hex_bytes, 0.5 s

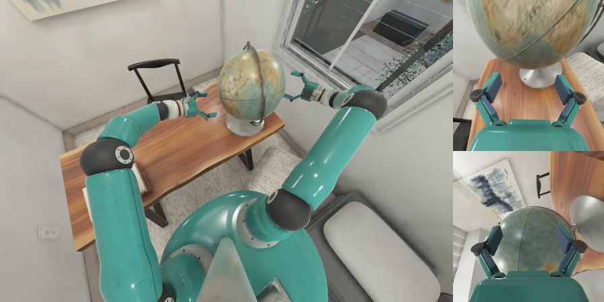R 299 519 620, -79 14 59, -7 95 -31, 96. L -68 523 496, 81 34 48, 41 26 -87, 96. Camera 1497, 0 90 44, 100 0 0

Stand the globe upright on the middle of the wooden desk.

81081C81E81680E80D00F7FA805804800800800000
